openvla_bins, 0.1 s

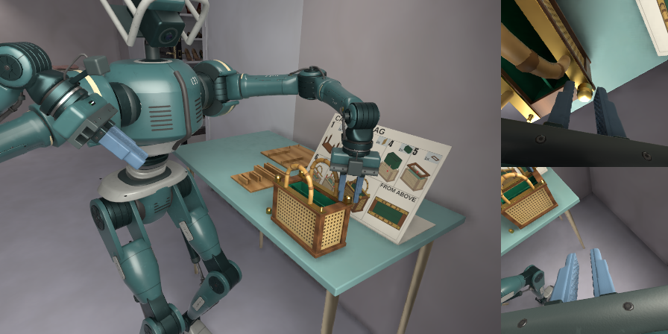R -190 -15 535, 68 64 36, 12 39 -91, 17. L 249 75 809, -2 92 40, 97 12 -21, 26. Base. Camera 1321, 2 -92 -40

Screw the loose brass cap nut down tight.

128 128 128 128 128 128 38 128 128 128 128 128 128 32 128 128 128
